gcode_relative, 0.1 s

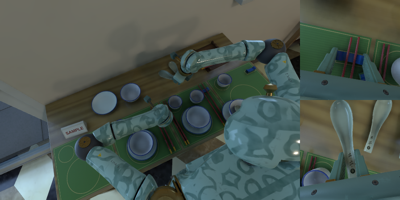R 604 -52 85, 30 10 -95, 49 -87 7, 20. L 511 130 17, 47 0 -88, -1 -100 -1, 52. Base. Camera 213 209 784, 44 -10 -89, -40 -91 -9

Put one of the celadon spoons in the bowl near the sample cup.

T1 G91 G1 X-14.8 Y-4.7 Z6.7 A-0.8 B0.8 C4.1 S0.5
T2 G91 G1 X0.0 Y0.0 Z0.0 A0.0 B0.0 C0.0 S42.7
